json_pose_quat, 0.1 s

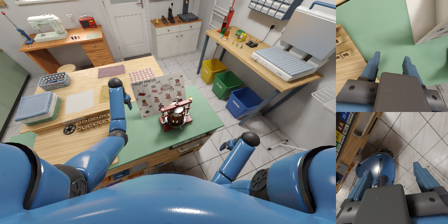R 300 -400 918, 0 0 -100, -34 -94 0, 94. L 593 315 996, -2 1 -100, -15 -99 -1, 54. Base. Camera 102 1 1672, 56 1 -83, 1 -100 0
{"right": {"position": [0.300, -0.400, 0.918], "rotation": [0.001, -0.985, 0.174, 0.002], "gripper": 0.094}, "left": {"position": [0.593, 0.315, 0.996], "rotation": [0.006, -0.997, 0.077, 0.008], "gripper": 0.054}, "base": [0.000, 0.000, 0.000]}

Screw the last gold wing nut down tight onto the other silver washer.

{"left": {"position": [0.558, 0.364, 0.978], "rotation": [-0.003, -1.000, 0.003, 0.016]}}
